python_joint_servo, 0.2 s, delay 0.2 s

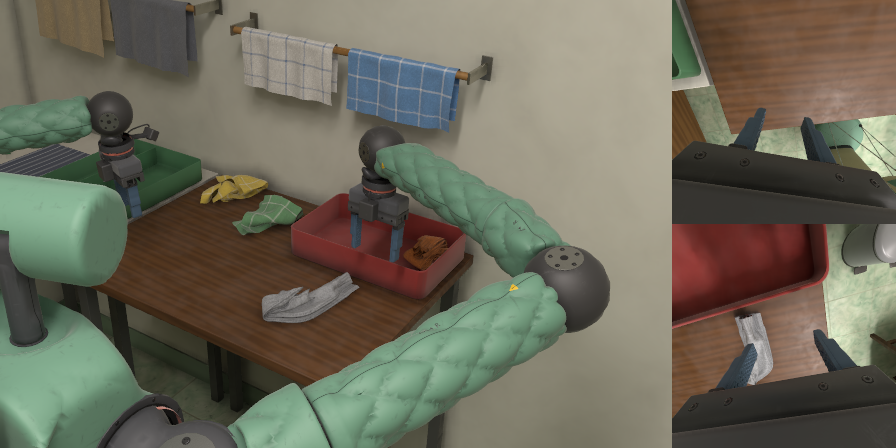R joints 105 31 -96 96 -74 91 -113, 781 -51 128, -5 0 -100, -3 -100 0, 80. L joints 135 77 -120 123 103 -92 25, 597 439 151, 8 -3 -100, -34 -94 0, 50. Torso joints 456. Camera -357 -710 903, 73 48 -48, 56 -83 2
right.servo_j([1.841, 0.542, -1.678, 1.683, -1.299, 1.596, -1.977])
right.gripper.move(0.080)
left.servo_j([2.352, 1.343, -2.099, 2.148, 1.792, -1.601, 0.428])
left.gripper.move(0.050)
torso.move(0.456)

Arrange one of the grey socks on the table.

right.servo_j([1.777, 0.437, -1.681, 1.615, -1.300, 1.563, -1.912])
left.servo_j([2.353, 1.342, -2.099, 2.148, 1.792, -1.601, 0.429])
